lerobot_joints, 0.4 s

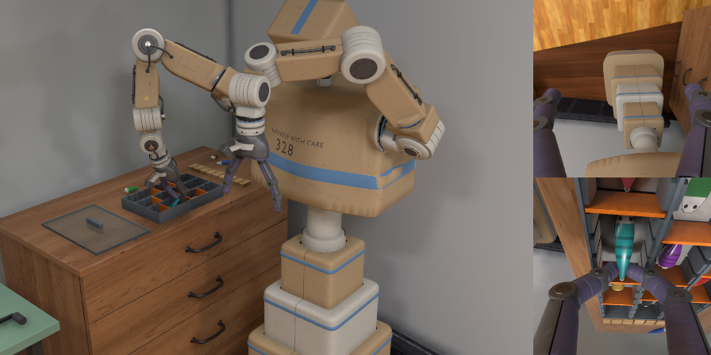R joints -39 137 -16 130 -34 14 -134, 129 -462 44, -40 0 -92, 2 -100 0, 6, tips 0 -11 147, 0 11 147. L joints 143 -5 -125 77 -63 58 -100, 401 81 294, 0 0 -100, 0 -100 0, 126, tips 0 75 146, 0 -74 147. Torso joints 462. Base. Camera 1351 921 856, -71 -59 -38, -64 77 0
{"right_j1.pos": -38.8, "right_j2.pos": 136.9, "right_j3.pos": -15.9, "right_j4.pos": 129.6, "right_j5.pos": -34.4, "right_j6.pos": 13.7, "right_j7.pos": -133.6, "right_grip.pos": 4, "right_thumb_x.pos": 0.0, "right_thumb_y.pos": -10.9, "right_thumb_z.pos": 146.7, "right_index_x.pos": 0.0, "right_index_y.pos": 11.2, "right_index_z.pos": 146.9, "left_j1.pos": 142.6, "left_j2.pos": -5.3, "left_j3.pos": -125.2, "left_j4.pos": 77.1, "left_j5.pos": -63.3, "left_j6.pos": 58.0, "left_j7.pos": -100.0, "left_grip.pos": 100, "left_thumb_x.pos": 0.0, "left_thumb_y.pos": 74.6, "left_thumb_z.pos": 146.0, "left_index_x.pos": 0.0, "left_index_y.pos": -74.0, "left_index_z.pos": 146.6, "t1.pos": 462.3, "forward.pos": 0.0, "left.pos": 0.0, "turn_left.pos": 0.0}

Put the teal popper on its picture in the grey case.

{"right_j1.pos": -39.1, "right_j2.pos": 134.1, "right_j3.pos": -13.2, "right_j4.pos": 129.0, "right_j5.pos": -38.2, "right_j6.pos": 13.1, "right_j7.pos": -134.3, "right_grip.pos": 0, "right_thumb_x.pos": 0.0, "right_thumb_y.pos": -6.0, "right_thumb_z.pos": 145.0, "right_index_x.pos": 0.0, "right_index_y.pos": 4.9, "right_index_z.pos": 144.7, "left_j1.pos": 142.6, "left_j2.pos": -5.4, "left_j3.pos": -125.3, "left_j4.pos": 77.0, "left_j5.pos": -63.3, "left_j6.pos": 58.0, "left_j7.pos": -100.1, "left_grip.pos": 100, "left_thumb_x.pos": 0.0, "left_thumb_y.pos": 74.6, "left_thumb_z.pos": 146.0, "left_index_x.pos": 0.0, "left_index_y.pos": -74.0, "left_index_z.pos": 146.6, "t1.pos": 462.5, "forward.pos": -0.1, "left.pos": 0.0, "turn_left.pos": 0.0}
